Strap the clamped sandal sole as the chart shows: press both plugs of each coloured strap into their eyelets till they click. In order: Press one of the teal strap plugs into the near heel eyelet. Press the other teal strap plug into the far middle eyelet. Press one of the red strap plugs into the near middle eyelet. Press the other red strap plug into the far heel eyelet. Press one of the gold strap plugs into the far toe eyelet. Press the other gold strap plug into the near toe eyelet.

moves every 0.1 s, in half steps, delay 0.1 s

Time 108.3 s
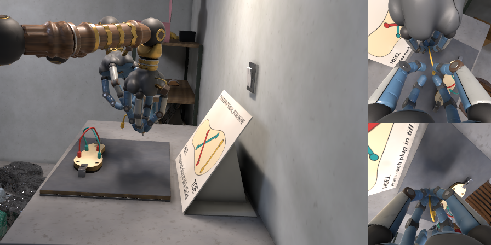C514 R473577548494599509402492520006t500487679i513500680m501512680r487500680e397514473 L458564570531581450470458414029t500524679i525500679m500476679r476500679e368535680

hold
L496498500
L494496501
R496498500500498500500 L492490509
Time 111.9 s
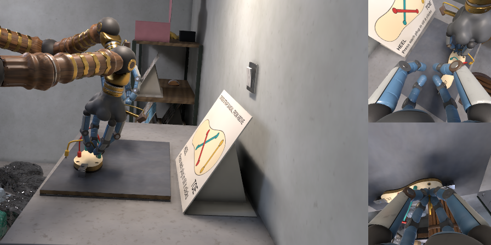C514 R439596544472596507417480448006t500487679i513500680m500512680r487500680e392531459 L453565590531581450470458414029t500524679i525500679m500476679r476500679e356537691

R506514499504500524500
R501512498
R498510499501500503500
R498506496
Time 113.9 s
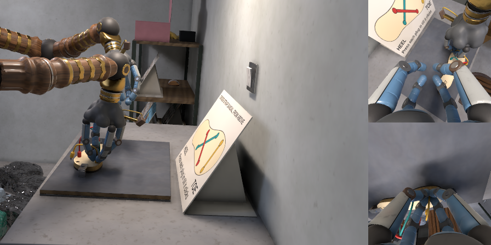C514 R441602544484599504415488448006t500489678i511500679m499514681r485500680e391532457 L453565590531581450470458414029t500524679i525500679m500476679r476500679e356538691

R490512501
R493514500
R497514498
R498514499
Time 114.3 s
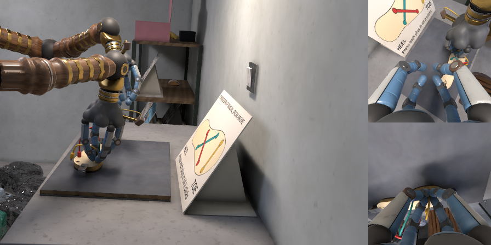C514 R440602544484599504415489448005t500488679i511500679m500513680r486500680e390533456 L454565590531581450470458414029t500524679i525500679m500476679r476500679e356538691

hold
hold
hold
hold
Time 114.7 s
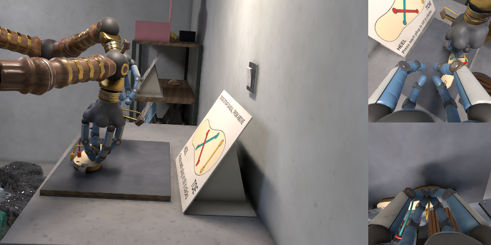C514 R440602544484599504415488448005t500488679i511500679m500513680r486500680e390533456 L453565590531581450470458414029t500524679i525500679m500476679r476500679e356538691

hold
hold
hold
hold
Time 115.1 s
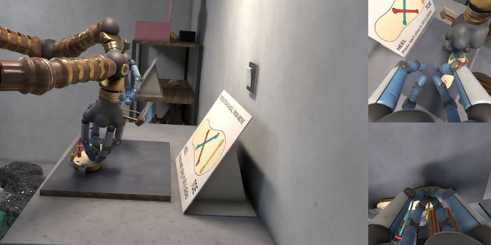C514 R440602544484599504415488448005t500488679i511500679m500513680r486500680e390533456 L453565590531581450470458414029t500524679i525500679m500476679r476500679e356538691

hold
hold
R497508498
R497504498498498499500
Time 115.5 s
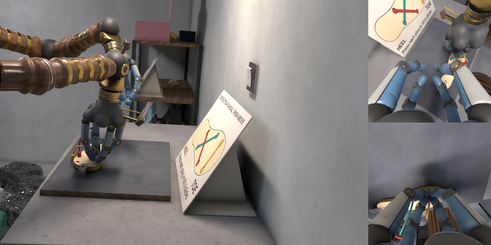C514 R440602544484599504415488448005t500488679i511500679m500513680r486500680e391533456 L453565590531581450470458414029t500524679i525500679m500476679r476500679e356538691

R498504499498490499500e503492507
R498504499499480497500
R498502499501472498500
R497502501500470500500
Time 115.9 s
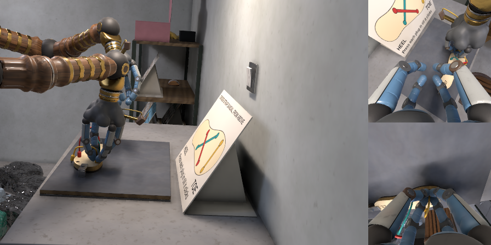C514 R440602544484599502420489442005t500488679i511500679m499513681r486499680e391531457 L453565590531581450470458414029t500524679i525500679m500476679r476500679e356537691

R497504501500468500500
R497502501500470500500
R498502499498482499500
hold
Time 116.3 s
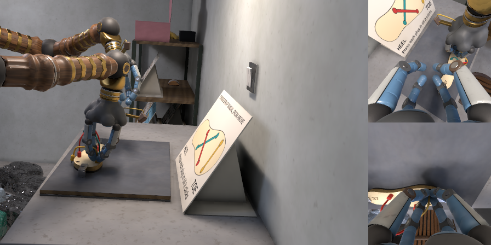C514 R440602544484599499435488425005t500488679i511500679m498513680r486498680e392530459 L454565590531581450470458414029t500524679i525500679m500476679r476500679e356537691

R498504499501498498500
hold
hold
hold
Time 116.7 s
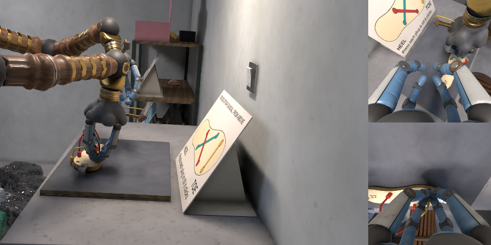C514 R440602544484599498437489423005t500488679i511501679m498513681r486499680e392530459 L453565590531581450470458414029t500524679i525500679m500476679r476500679e356537691

hold
hold
hold
hold
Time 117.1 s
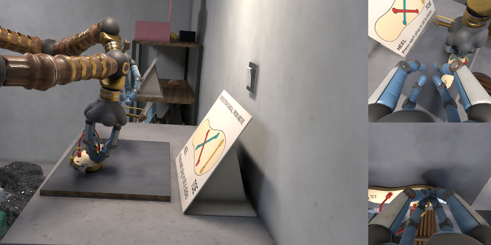C514 R440602544484599498437489423005t500488679i511501679m498513681r486499680e392530459 L453565590531581450470458414029t500524679i525500679m500476679r476500679e356537691

R497502498t500504497i493499495m502490494r509501495
R497500498t500498499i500499498m502497496r503501497
R498498499t500491500i509500500m501507498r494502499
R499496497t500488500i513500500m501512499r490502499
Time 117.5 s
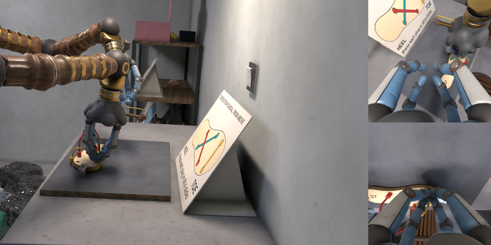C514 R440602544484599498437489423006t500487678i511500678m499513680r486498679e392530459 L454565590531581450470458414029t500524679i525500679m500476679r476500679e356537691

R499492497t500490501i513500501m501513500r489501500
R499490497i508500501m500508501r493500501
R498488499m500503501
R500484500
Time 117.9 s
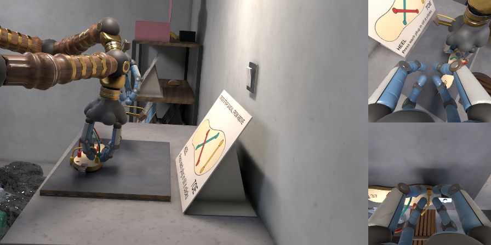C514 R441600544485599498437489423030t500476679i524500679m500525678r476500678e392529459 L454565590531581450470458414029t500524679i525500679m500476679r476500679e356537691

R501474498e506484509
R501464498e507474507
R500448500500502500500
R498434499500506500500t500498500i502500500m500502500r498500500
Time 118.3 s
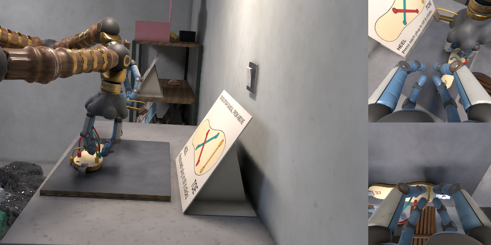C514 R441595544485599498437489423031t500475679i525500679m500525679r475500679e393526459 L454565590531581450470458414029t500524679i525500679m500476679r476500679e356537691

R491426495498520499500
R484426492497540498500e500460486
R477438491496560495500e497430475
R475452491496574495500e493410470 Le505500496
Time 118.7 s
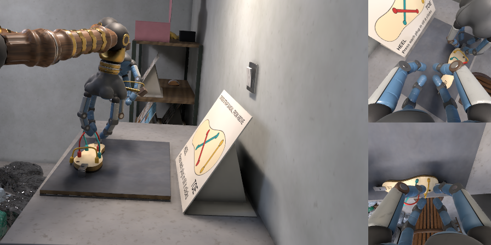C514 R439578544487599500421489440034t500473679i527500679m500527679r473500679e393513454 L454565590531581450470458414029t500524679i525500679m500476679r476500679e356537691

R475472491496582495500e491436473
R477486495496582495500e493478481
R479494496496582495500e493490484
R479496496496582495500e494488487
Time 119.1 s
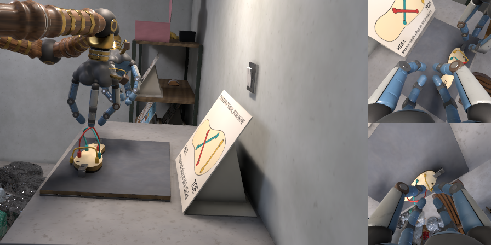C514 R435573543492600502401492489034t500473679i527500679m500527679r473500679e391504449 L453564590531581450470458414029t500524679i525500679m500476679r476500679e356537691

R479496496496580495500e495490490
R479494496494580494500e499506497
R479496496496580495500e499510497
R479498499499580494500e497500493
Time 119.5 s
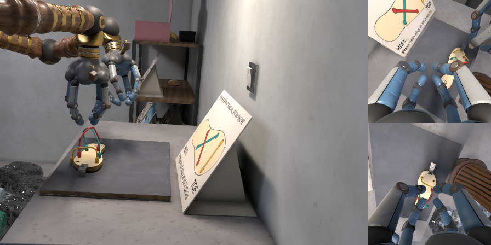C514 R431572542498600502414497550034t500473679i527500679m500527679r473500679e389502446 L453565590531581450470458414029t500524679i525500679m500476679r476500679e356537691

R481500500500580493500e498494496
R482500503503580492500e498492496
R480504506505578491500
R480504506506576490500
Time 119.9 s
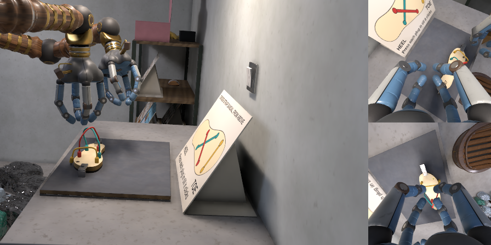C514 R427572543505600501459501591034t500473679i527500679m500527679r473500679e388500444 L453565590531581450470458414029t500524679i525500679m500476679r476500679e356537691

R481504505505578489500e499500497
R481502505505578489500e503494507 L498498499
R482502506506578490500e506498513
R481504507506578490500e508510514
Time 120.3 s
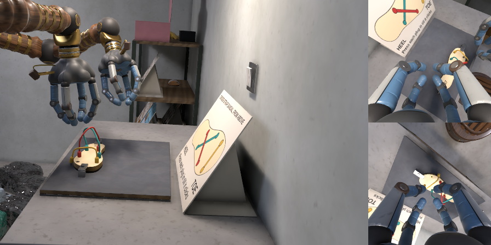C514 R424573544514599500518498598034t500473679i527500679m500527679r473500679e388500443 L454565590531581450470458414029t500524679i525500679m500476679r476500679e356537691

R480508509505578489500e513528525
R480514509505576489500t500503500i497500500m500496500r503500500e514526527
R480528513505566491500t500504499i495500498m500495498r505500498
R481542519503554492500t500510495i485500493m500485493r515500493
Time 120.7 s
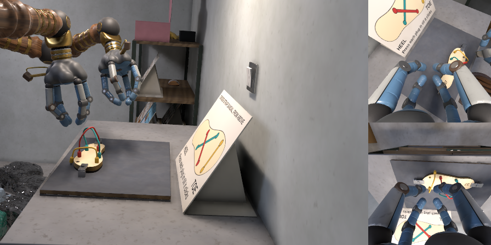C514 R420575546520598494570490570033t500474679i526500679m500527679r474500679e390503447 L454565590531581450470458414029t500524679i525500679m500476679r476500679e356537691

R482550522503542492500t500502499i497500499m500496499r503500499
R482554522503532495500t500506497i491500496m500491496r509500496
R485540517502522497500t500496503i506500504m500506504r494500504
R490526508501514498500t500501500i499500500m500499500r501500500e506512518
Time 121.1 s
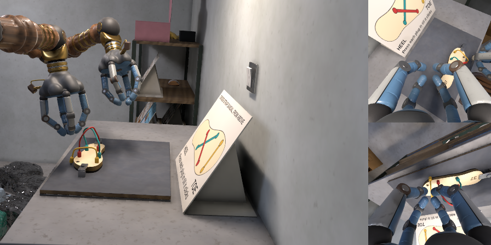C514 R417586551522597489589485542018t500480676i517500676m500517676r482500676e393511455 L454565590531581450470458414029t500524679i525500679m500476679r476500679e356537691

R493510503t500496502i506500503m500507503r494500503e503504511
Rt500498501i504500502r496500502
R497498498501500498500
hold
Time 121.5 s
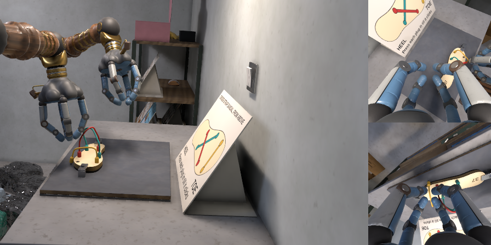C514 R416590552522597487592484536024t500478678i521500678m500521678r479500678e394512457 L454565590531581450470458414029t500524679i525500679m500476679r476500679e356537691

hold
R499502497t500501500i499500500m500499500r501500500
R499508497498498499500t500503499i495500498m500496498r505500498
R500516496497496498500t500501500i499500500m500499500r501500500
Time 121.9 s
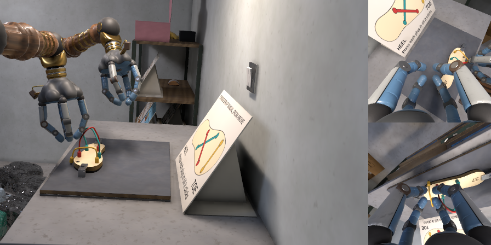C514 R416590552523597487592483536026t500478679i522500679m500523678r478500679e393513457 L454565590531581450470458414029t500524679i525500679m500476679r476500679e356537691

R501520494497494498500t500502499i495500498m500496498r505500498
R501522494497496498500t500499501i502500501m500501501r499500501
R503524492497498498500
R503524495t500499501m501501502
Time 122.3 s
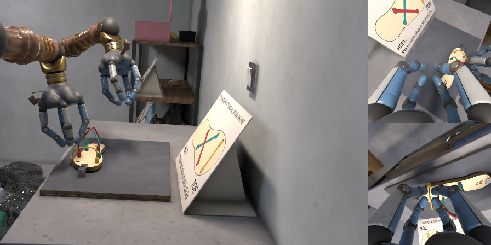C514 R417594551525596486590483539021t500480678i519500678m500520677r481500678e394514458 L454565590531581450470458414029t500524679i525500679m500476679r476500679e356537691

R503522495
R503520495m501500501r499500500
R501520494e501504503
R500514496m501499500e501504503
